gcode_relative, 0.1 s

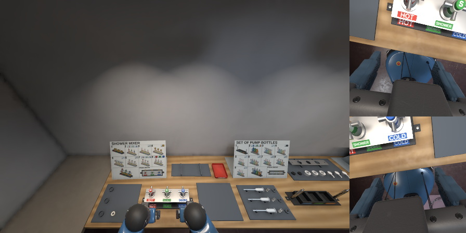R 321 -75 190, 29 0 -96, 0 -100 0, 94. L 321 126 190, 29 0 -96, 0 -100 0, 94. Base. Head -1 35. Camera 120 -2 921, 82 -2 -57, -2 -100 0

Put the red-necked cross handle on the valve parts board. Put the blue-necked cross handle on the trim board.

M100 (base) 11.7 4.4 -0.3
